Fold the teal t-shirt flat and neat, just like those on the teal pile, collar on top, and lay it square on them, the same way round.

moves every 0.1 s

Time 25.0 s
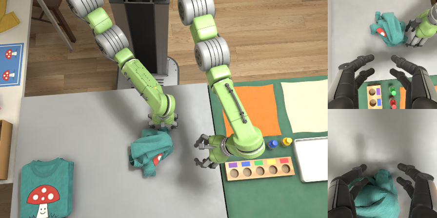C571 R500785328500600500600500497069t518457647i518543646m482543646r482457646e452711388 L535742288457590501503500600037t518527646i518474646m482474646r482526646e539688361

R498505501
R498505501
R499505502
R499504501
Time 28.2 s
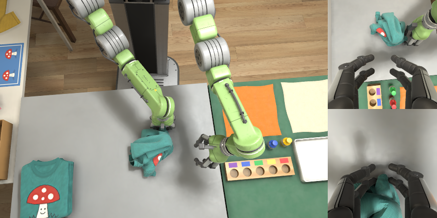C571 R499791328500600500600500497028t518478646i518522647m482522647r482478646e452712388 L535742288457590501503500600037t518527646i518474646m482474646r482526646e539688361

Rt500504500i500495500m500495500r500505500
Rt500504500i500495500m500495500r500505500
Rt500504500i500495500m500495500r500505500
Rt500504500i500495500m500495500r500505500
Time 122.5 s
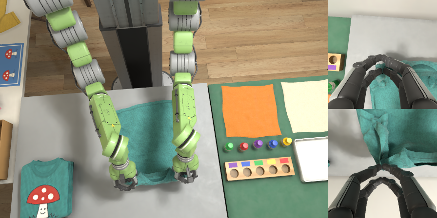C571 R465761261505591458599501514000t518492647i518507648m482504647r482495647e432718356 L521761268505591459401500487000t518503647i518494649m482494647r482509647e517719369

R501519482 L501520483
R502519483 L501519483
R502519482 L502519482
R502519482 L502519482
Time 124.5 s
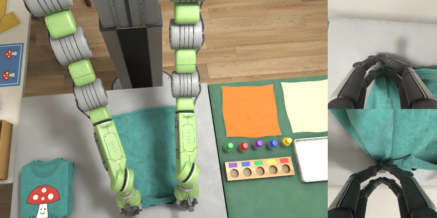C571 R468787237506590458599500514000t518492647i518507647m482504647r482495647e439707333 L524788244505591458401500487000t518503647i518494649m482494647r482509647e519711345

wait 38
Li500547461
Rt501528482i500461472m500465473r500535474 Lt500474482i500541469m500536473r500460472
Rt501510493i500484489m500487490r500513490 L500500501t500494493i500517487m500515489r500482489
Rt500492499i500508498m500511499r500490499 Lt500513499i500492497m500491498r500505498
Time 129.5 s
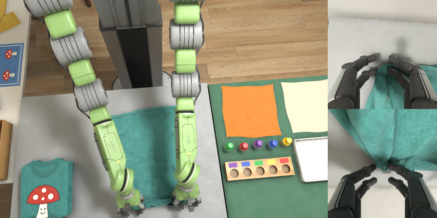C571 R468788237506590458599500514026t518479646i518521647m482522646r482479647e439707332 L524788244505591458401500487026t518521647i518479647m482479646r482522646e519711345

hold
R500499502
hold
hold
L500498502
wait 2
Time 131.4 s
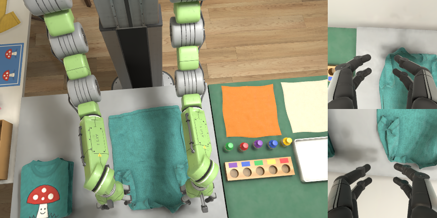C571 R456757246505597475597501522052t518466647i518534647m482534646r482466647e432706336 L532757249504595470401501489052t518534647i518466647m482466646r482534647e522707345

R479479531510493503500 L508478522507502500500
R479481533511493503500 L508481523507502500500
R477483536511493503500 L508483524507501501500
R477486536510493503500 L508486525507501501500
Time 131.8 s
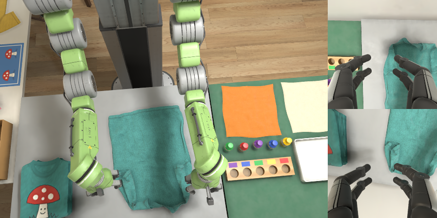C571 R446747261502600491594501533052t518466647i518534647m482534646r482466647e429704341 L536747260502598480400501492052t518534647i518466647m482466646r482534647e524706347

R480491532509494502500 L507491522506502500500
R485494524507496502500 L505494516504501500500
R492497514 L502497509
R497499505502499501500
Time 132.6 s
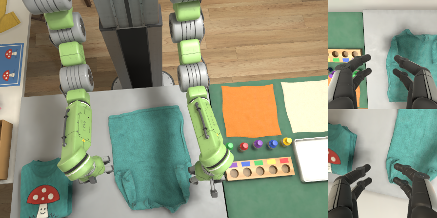C571 R439745272500600500592500540052t518466647i518534647m482534646r482466647e426702345 L538745266502599486400501493052t518534647i518466647m482466646r482534647e525705349

hold
R500499502
R500499502
hold
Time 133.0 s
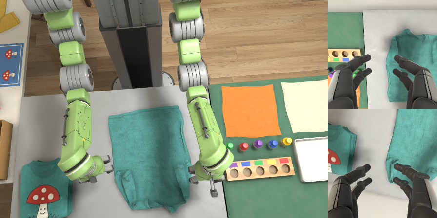C571 R440745272500600500592500540052t518466647i518534647m482534646r482466647e426702345 L538745267502599485400501493052t518534647i518466647m482466646r482534647e525705349

hold
R503505499498501499500t500503500i500497500m500497500r500503500e500502502 L496504503499500500500t500497500i500503500m500503500r500497500
R507511497495503498500t500508500i500491500m500492500r500509500 L493510504497499500500t500491500i500508500m500508500r500492500
R511517495492505498500t500512500i500488500m500488500r500512500 L489517506494498499500t500488500i500512500m500512500r500488500
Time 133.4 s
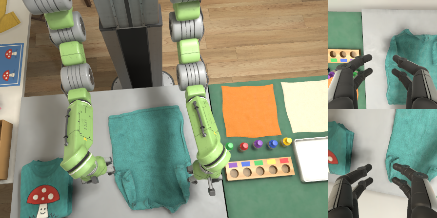C571 R442748270501600496593500537042t518471647i518530647m482529646r482471647e426704346 L536748267502598483400501492042t518528647i518470647m482470647r482529647e524707351

R514521493489506497500t500512500i500487500m500488500r500512500 L486522508493498499500t500488500i500512500m500512500r500488500
R516525492488506496500t500512500i500487500m500488500r500513500 L485525509492498499500t500488500i500512500m500512500r500488500
R516525491488506496500t500504499i500494498m500495499r500506498 L485525508492497499500t500495500i500505500m500505500r500495500
R516525491488506496500t500514495i500480492m500480493r500521492 L485526508492497500500t500496500i500505500m500505500r500495500
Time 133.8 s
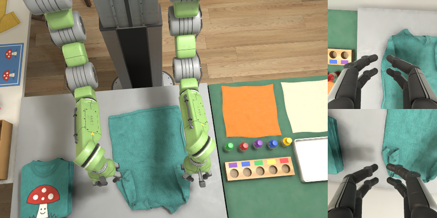C571 R448758266505598479596501528016t518483646i518516646m482517646r482484646e427713352 L530758270504596472401501488018t518516647i518482647m482482647r482518647e521715361

R516525491488506496500t500503500i500497500m500497500r500503500 L484525508492497500500t500496499i500505499m500505499r500495499
R517526492488506496500t500506498i500491497m500491497r500509497 L485525508492497499500t500488496i500517494m500516494r500484494
R516525492488506497500t500515493i500479489m500479489r500520489 L485524508492498499500t500498499i500503499m500502499r500498499
R513520493490505497500t500497501i500505502m500504502r500495502 L488519507493498499500t500503501i500497501m500498501r500503501
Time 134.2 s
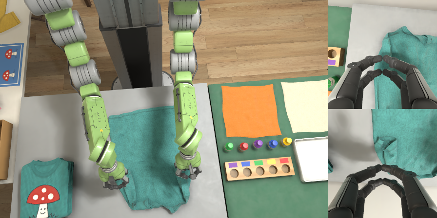C571 R455768262507594465598501521000t518493643i518504642m482506642r482495642e428718357 L525768272506593463401501485000t518508644i518492644m482492643r482508644e518721372

R509514495492504498500t500493504i500510505 L491514505495498500500i500493503m500494503
R505507498 L495508503r500503502
L499502502499500500500
hold
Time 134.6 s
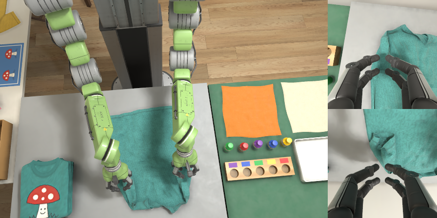C571 R457772260507591459599500517011t518486647i518514647m482513646r482487646e428720359 L522772273507591459401500483012t518514646i518486647m482486646r482514647e517722376

hold
hold
hold
R499499500
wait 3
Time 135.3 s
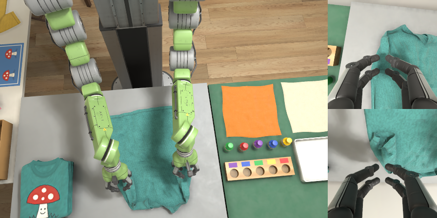C571 R457772260507591459599500517012t518486647i518514647m482514646r482486646e428720359 L522772273507591459401500483012t518514646i518486647m482486646r482514647e517722376

R500504501 L498503501
R501508501 L497508501
R502512501 L497513502
R502515501 L497516502
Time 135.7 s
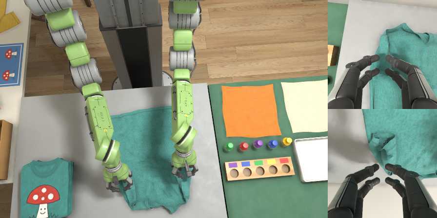C571 R457774260507591459599500517012t518486647i518514647m482514646r482486646e428720359 L522774273507591459401500483012t518514646i518486647m482486646r482514647e517723376

R502518501 L496517502
R502518501499500499500 L496517502
R502518501 L496518503
R502517501 L496517502
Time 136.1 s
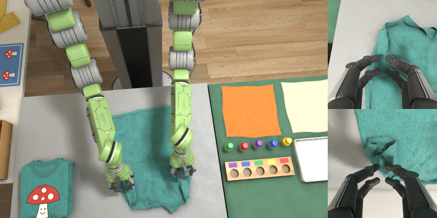C571 R459783260508591458599500517012t518486647i518514647m482514646r482486646e428721359 L520783274507591459401500483012t518514646i518486647m482486646r482514647e517724377

R502514501 L496514502
R501509501 L497509501
R500504501 L499505501
R500501501
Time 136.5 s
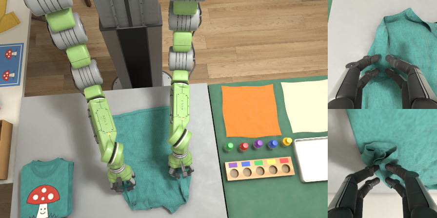C571 R459788260508591458599500517012t518486647i518514647m482514646r482486646e429721359 L519787274507591459401500483012t518514646i518486647m482486646r482514647e517724377

L500499502
hold
hold
R497499500 L503500501
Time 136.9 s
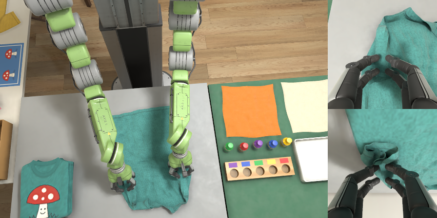C571 R459788260508590458599499517012t518486647i518514647m482514646r482486646e429722359 L519787274507591459401500483012t518514646i518486647m482486646r482514647e517724377

R494499499 L506500500
R491499498500499500500 L509499500
R489499498 L511499501
R488499498500500501500 L513499501499499500500
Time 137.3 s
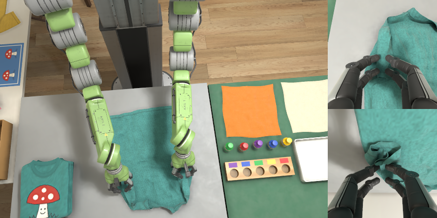C571 R456788259508591458598500518012t518486647i518514647m482514646r482486646e428722359 L523787274507591459401500483012t518514646i518486647m482486646r482514647e517724377

R488499497 L514500501
R488499496 L514500501
R489499497 L513500500
R489500497 L513500499
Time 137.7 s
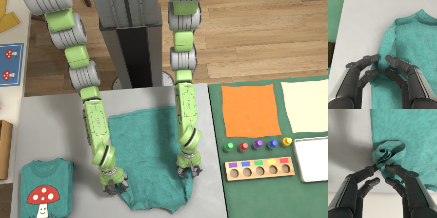C571 R452787258507591458598500518012t518486647i518514647m482514646r482486646e426721358 L528788274507591458402500482012t518514646i518486647m482486646r482514647e518724377

R488501496 L513500499
R489501496 L513500499
R489501496 L513501499
R489500496 L513501499
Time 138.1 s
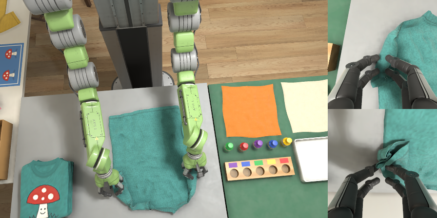C571 R446788255507591458598500518012t518486647i518514647m482514646r482486646e425721357 L534788273507591458402500482012t518514646i518486647m482486646r482514647e520724376

R489500496 L513501499
R488500496 L513501499
R489501496 L513501500
R489501496 L513501500
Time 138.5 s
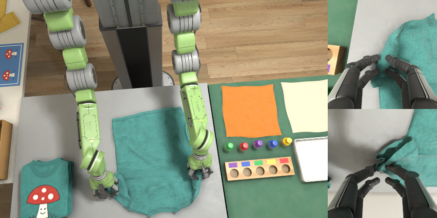C571 R441788253507591458598500518012t518486647i518515647m482514646r482486646e424721355 L540788272507590458402500482012t518514646i518486647m482486646r482515647e521723374

R489501497 L514501500
R489500497 L514502499r500498499
R489500496 L514502499
R488501495 L514502500r500497499
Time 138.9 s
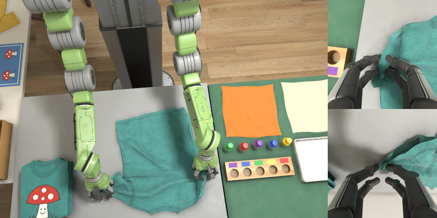C571 R437789252507591458598500518013t518486647i518515647m482514646r482486646e423720354 L545788272507590458402500482012t518514646i518486647m482486646r482515646e523723373

R489500495 L513502500
R489500497 L513502501
R489500497i500498499 L513502501
R490500497i500497499 L512502501r500497500
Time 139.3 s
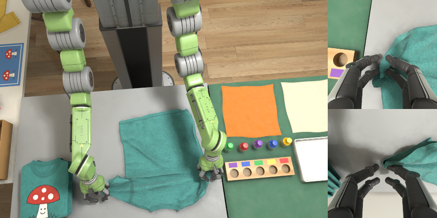C571 R432789250507591458598500518015t518486647i518517647m482514646r482486646e422720352 L551788271507590458402499482012t518514646i518486647m482486646r482516646e524722371

R493501497i500495499 L509502501r500496500
Lr500495500
Ri500494498
R499501501i500493498 Lr500494499
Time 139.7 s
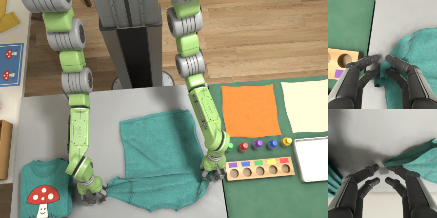C571 R430789249507591458598500518016t518486647i518518647m482514646r482486646e421719351 L553788271507590458402499482012t518514646i518486647m482486646r482516647e525722371

Ri500492498 L501503501
hold
Ri500494498 Lr500494499
hold
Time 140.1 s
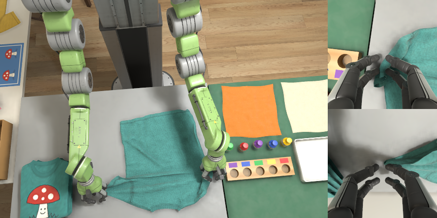C571 R430789249507591458598500517012t518486647i518514647m482514646r482486646e421719351 L553788271507590458402499482012t518514646i518486647m482486646r482515647e525722370

hold
Ri500501501 Lr500497499
Ri500503502
Ri500504502 Lr500500499
Rt501500500 Lr500501500
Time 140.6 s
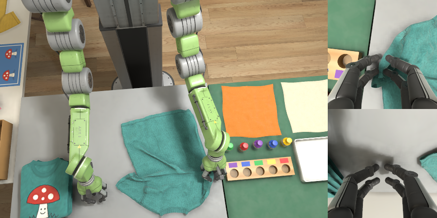C571 R430789249507591458598501518010t518486647i518512646m482514646r482486646e421719351 L553789271507590458402500482012t518514646i518486647m482485647r482511645e525722370

Lr500502501
Rt501499499i500503500m500501500r500499500 Lt500499500i500501500m500501500
R501497501t500493500i500510500m500507501r500493501 Lt500495500i500505500m500505500r500498501
R501493501t500485499i500517499m500512500r500488500
R503487500t500487500i500515500m500512500r500488500 Lt500495500i500505500m500505500
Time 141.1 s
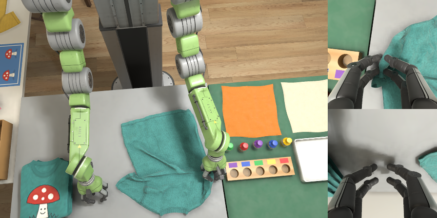C571 R430788249507591458598500518026t519479646i518521646m482520647r482480647e421719352 L553789271507590458402500482005t518510646i518489647m482487647r482510646e525722370

R505483501t500493500i500508500 L499501502t500495500i500505500m500506499r500497501
R507484502i500502500 Lt500495500i500505500m500507499r500497501
R508486502i500499500 Lt500495500i500505500m500507499r500496500
R509489503501498500500t500501500 L500501501t500495500i500506500r500497500
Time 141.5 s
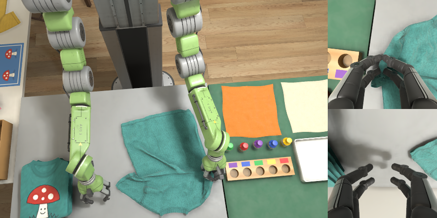C571 R433782249507591458598500518041t519472646i518529646m482527646r482473646e422719352 L553788271507590458402500482000t518506647i518492648m482490648r482510647e525722371

R510492503501495500500 Lt500494500i500507499m500508499r500499500
R512494503502493500500 Lt500495499
R514494504502492500500 Lt500495498i500507497m500506498r500496499
R516494505502492501500 Lt500482490i500526486m500523487r500477489
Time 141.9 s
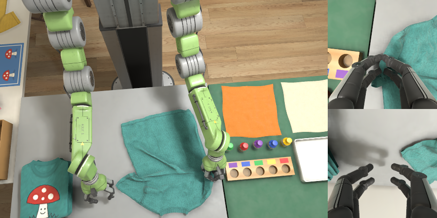C571 R438779251510592461596500526039t519472646i518528646m482527646r482473646e423719352 L553788271508590458402500482000t518505649i518492649m482492649r482511647e525722370

R517495506502492501500 Lt500472482i500540472m500538474r500463476
R517496506501493500500 L499501501t500466475i500547461m500545463r500455466
R517497505501493500500 Lt500467476i500547462m500544464
R516499505501494500500 Lr500456467
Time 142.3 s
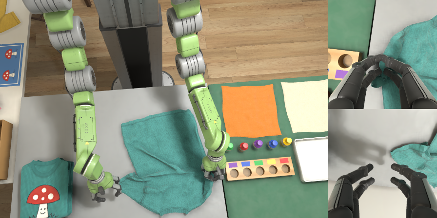C571 R445777253513592464594500535039t519472646i518528646m482527646r482473646e425718352 L553788271507590458402500482000t518502647i518493648m482493648r482510647e525722370

R515500505501496500500 Lt500468477
R515503505
R515504505
R513505504
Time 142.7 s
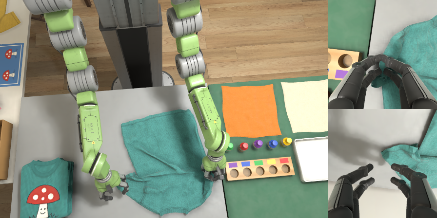C571 R452779255515593466592500540039t519472646i518528646m482527646r482473646e426718352 L553788271507590458402500482000t518502647i518493648m482493647r482510647e525722370

R510504503
R506502502
hold
hold
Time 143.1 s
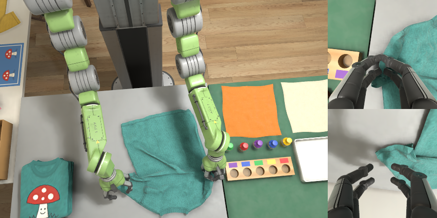C571 R455780255515593466592500540039t519472646i518528646m482527646r482473646e427718352 L553788271507590458402500482000t518502647i518493648m482493647r482510647e525722370

hold
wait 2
L500497501
L501492501
L502486500
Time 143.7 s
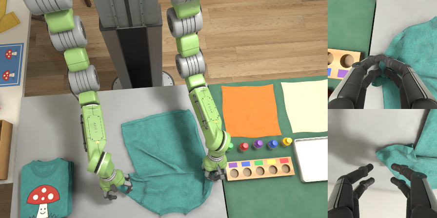C571 R455780255515593466592500540039t519472646i518528646m482527646r482473646e427718352 L554787271507591458402500482000t518502647i518493648m482493647r482510647e525722371

L502481499
L503478499
L502480500
L502483500
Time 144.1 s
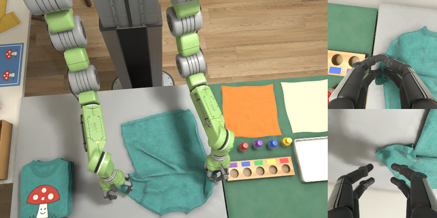C571 R455780255515593466592500540039t519472646i518528646m482527646r482473646e427718352 L555778270507590458402500482000t518502647i518493648m482493647r482510647e526721370

L502488500
L501493500
hold
hold
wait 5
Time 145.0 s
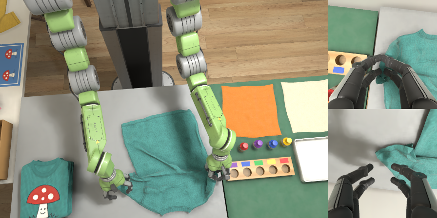C571 R455780255515593466592500540039t519472646i518528646m482527646r482473646e427718352 L555776270507590458402500482000t518502647i518493648m482493647r482510647e526721370

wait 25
R500502501
R501506501
R502510502
R502513502
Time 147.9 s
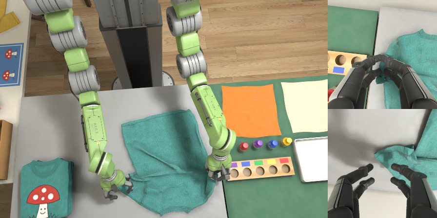C571 R456782255515593466592500540039t519472646i518528646m482527646r482473646e428718352 L555776270507590458402500482000t518502647i518493648m482493647r482510647e526721370

R502515502
R503514502
R502511502
R501507501
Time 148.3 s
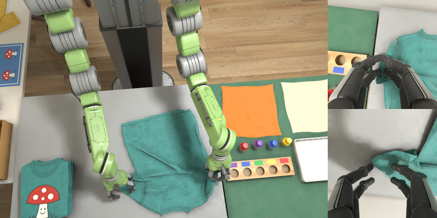C571 R457788256515593466592500540039t519472646i518528646m482527646r482473646e428719351 L555776270507590458402500482000t518502647i518493648m482493647r482510647e526721370

R500504501
R500501501
hold
Ri500501501
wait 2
Rt500505500i500496500m500495500r500504500
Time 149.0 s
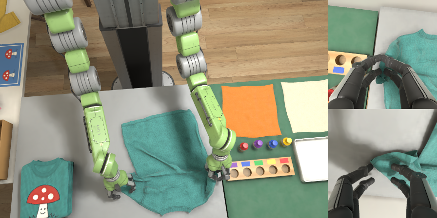C571 R457789256515593466592500540038t519473646i518527646m482527646r482473646e428719351 L555776270507590458402500482000t518502647i518493648m482493647r482510647e526721370

hold
R499501501t500505500m500495500r500504500
Rt500505500i500496500m500495500r500504500
Rm500495500r500504500
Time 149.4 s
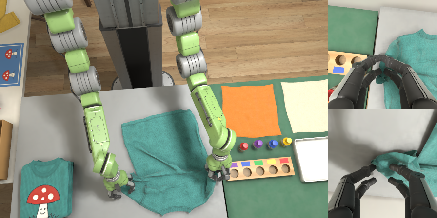C571 R457789256515593466592500540029t519478646i518524646m482522646r482477646e428719351 L555776270507590458402500482000t518502647i518493648m482493647r482510647e526721370

Rt500505500i500496500m500495500r500504500
Rt500505500m500495500r500504500
Ri500497501m500495500r500504500
Rt500505500i500497501m500495500r500504500
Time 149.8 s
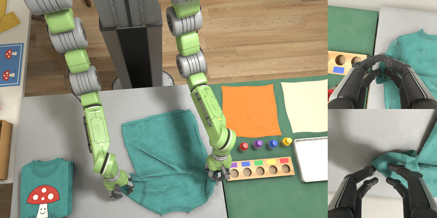C571 R457789256515593466592500540019t519484646i518520646m482515647r482482646e428719351 L555776270507590458402500482000t518502647i518493648m482493647r482510647e526721370

Rt500505500i500496500m500495500r500504500
Rt500505500i500496500m500495500r500504500
Rt500505500i500496500m500495500r500504500
Rt500505500i500496500m500495500r500504500
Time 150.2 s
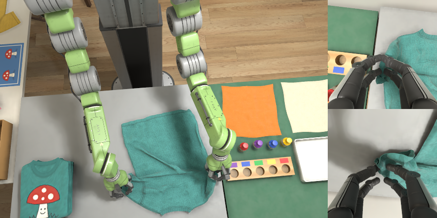C571 R457789256515593466592500540008t519491646i518515646m482509647r482487646e428719351 L555776270507590458402500482000t518502647i518493648m482493647r482510647e526721370

Rt500505500i500496500m500495500r500504500
Rt500505500i500496500m500495500r500504500
Rt500505500i500496500m500495500r500505500
Rt500505500i500496500m500495500r500505500
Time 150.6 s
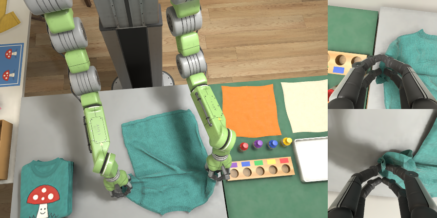C571 R457789256515593466592500540002t519495647i518513647m482505647r482491647e428719351 L555776270507590458402500482000t518502647i518493648m482493647r482510647e526721370

Rt500505500i500495500m500495500r500505500
Rr500506499
Rt500503499i500498499r500507499
Rr500508499
Rt500509496i500490496m500488494r500511495
Rt500520488i500472486m500471482r500527483
Rt500530479i500459473m500458467r500540469
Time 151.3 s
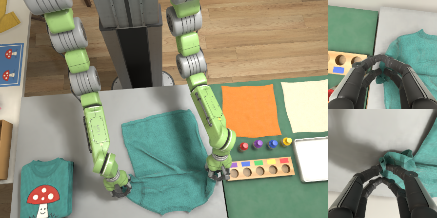C571 R457789256515593466592500540000t519497647i518513647m482504648r482494647e428719351 L555776270507590458402500482000t518502647i518493648m482493647r482510647e526721370

Rt500533476i500455468m500455462r500543465
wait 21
R499499501 L499498500
R499495501
R498489500t500530479i500457472m500458467r500540470 L498497500
R498486499t500525485i500464480m500465476r500533478 L498496500
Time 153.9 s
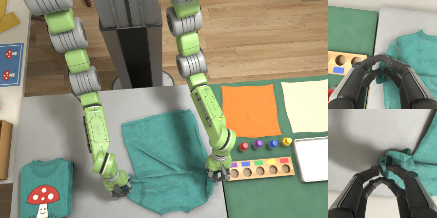C571 R457787255515593466592500540000t519498647i518513647m482503648r482494647e428719351 L555776270507591458402500482000t518502647i518493648m482493647r482510647e526721370

R497485499t500519490i500473487m500473484r500525486 L498496500
R497485498t500517491i500475489m500475486r500522488 L498497499
R497488497r500523487 L497497499
R497490497 L497498498
